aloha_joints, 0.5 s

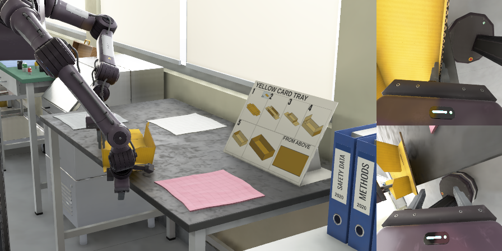R joints 52 58 -110 64 -26 47 -77, 381 -325 794, -2 71 -70, 1 -70 -71, 71. L joints 68 13 -116 94 -60 -23 81, 322 19 826, 0 0 -100, -100 -3 0, 2. Torso joints 860. Base. Camera 342 -2146 1523, 14 95 -28, 99 -14 0
[1.191, 0.226, -2.025, 1.641, -1.055, -0.408, 1.422, 0.02, 0.915, 1.013, -1.911, 1.108, -0.451, 0.822, -1.337, 0.65, 0.860, 0.000, 0.000, 0.000]

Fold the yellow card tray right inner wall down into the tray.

[1.181, 0.221, -2.031, 1.620, -1.041, -0.401, 1.407, 0.00, 1.111, 1.180, -1.943, 1.467, -0.544, 0.648, -1.253, 0.65, 0.858, 0.000, 0.000, 0.000]
